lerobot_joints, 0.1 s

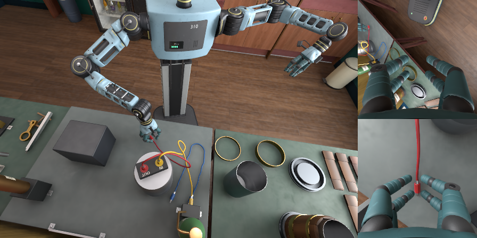R joints 48 60 -76 113 57 -67 119, 432 -216 52, 18 9 -98, 44 -90 0, 16, tips 18 -18 129, 19 14 128, -19 15 128, -19 -14 128. L joints 89 112 -84 87 120 -100 -92, 281 547 289, 11 -49 -86, -30 81 -50, 34, tips 18 25 131, 19 -25 131, -19 -25 131, -19 25 131. Torso joints 740. Base. Camera 823 -171 846, -52 13 -85, 17 98 4
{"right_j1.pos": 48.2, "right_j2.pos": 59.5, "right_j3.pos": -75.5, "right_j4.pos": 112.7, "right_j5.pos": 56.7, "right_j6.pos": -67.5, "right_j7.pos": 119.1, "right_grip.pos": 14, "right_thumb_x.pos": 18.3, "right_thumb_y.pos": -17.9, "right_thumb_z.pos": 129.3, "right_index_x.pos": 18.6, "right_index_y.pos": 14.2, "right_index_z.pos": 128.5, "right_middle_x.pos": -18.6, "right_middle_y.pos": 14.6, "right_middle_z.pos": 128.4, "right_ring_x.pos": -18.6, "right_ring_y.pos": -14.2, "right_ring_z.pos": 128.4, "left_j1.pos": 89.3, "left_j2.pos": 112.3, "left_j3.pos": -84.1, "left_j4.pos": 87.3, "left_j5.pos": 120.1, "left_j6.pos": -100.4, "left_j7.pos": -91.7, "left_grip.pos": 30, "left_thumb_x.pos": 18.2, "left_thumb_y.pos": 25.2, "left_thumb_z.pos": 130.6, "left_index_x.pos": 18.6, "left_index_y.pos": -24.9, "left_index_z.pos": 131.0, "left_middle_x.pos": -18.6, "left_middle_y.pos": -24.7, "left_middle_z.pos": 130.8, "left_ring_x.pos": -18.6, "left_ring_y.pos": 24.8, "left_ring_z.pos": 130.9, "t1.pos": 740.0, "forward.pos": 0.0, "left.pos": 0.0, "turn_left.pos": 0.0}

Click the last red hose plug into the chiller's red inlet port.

{"right_j1.pos": 46.3, "right_j2.pos": 56.6, "right_j3.pos": -76.9, "right_j4.pos": 108.1, "right_j5.pos": 53.8, "right_j6.pos": -64.4, "right_j7.pos": 118.4, "right_grip.pos": 25, "right_thumb_x.pos": 18.3, "right_thumb_y.pos": -22.3, "right_thumb_z.pos": 131.2, "right_index_x.pos": 18.6, "right_index_y.pos": 22.3, "right_index_z.pos": 131.7, "right_middle_x.pos": -18.6, "right_middle_y.pos": 21.7, "right_middle_z.pos": 131.6, "right_ring_x.pos": -18.6, "right_ring_y.pos": -22.3, "right_ring_z.pos": 131.6, "left_j1.pos": 89.3, "left_j2.pos": 112.4, "left_j3.pos": -84.2, "left_j4.pos": 87.3, "left_j5.pos": 120.1, "left_j6.pos": -100.4, "left_j7.pos": -91.8, "left_grip.pos": 31, "left_thumb_x.pos": 18.2, "left_thumb_y.pos": 25.2, "left_thumb_z.pos": 130.6, "left_index_x.pos": 18.6, "left_index_y.pos": -25.9, "left_index_z.pos": 130.9, "left_middle_x.pos": -18.6, "left_middle_y.pos": -24.9, "left_middle_z.pos": 130.8, "left_ring_x.pos": -18.6, "left_ring_y.pos": 25.6, "left_ring_z.pos": 131.0, "t1.pos": 740.0, "forward.pos": 0.0, "left.pos": 0.0, "turn_left.pos": 0.0}
